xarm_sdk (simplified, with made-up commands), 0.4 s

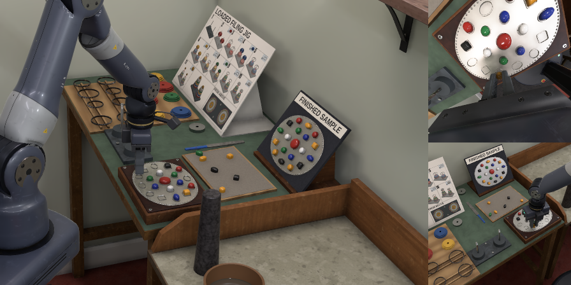R 441 -93 65, 0 0 -100, -85 -52 0, 14. Camera -943 -818 972, 83 32 -47, 39 -92 7
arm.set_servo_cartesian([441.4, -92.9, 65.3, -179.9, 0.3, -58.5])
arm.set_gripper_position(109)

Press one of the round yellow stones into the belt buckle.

arm.set_servo_cartesian([441.8, -91.5, 55.8, -179.9, 0.2, -58.5])
arm.set_gripper_position(0)
